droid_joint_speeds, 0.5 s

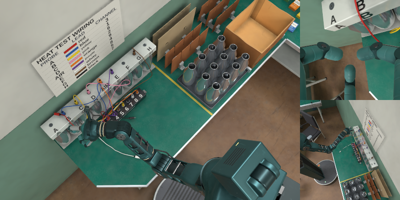R joints 1 27 108 36 -56 152, 669 92 262, 65 30 -70, -60 -37 -71, 25, tips 0 -21 137, 18 10 136, -18 11 137. Torso joints 627. Base. Camera 204 224 1505, 21 -33 -92, -84 -54 1

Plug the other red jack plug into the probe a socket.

[-0.05, 0.29, -0.10, -0.43, -0.67, 0.38, 0.83, 0.000, 0.000, 0.000, 0.000, 0.000, 0.000, 0.000, 0.000, 0.000, 0.000, 0.000, 0.000, 0.000]
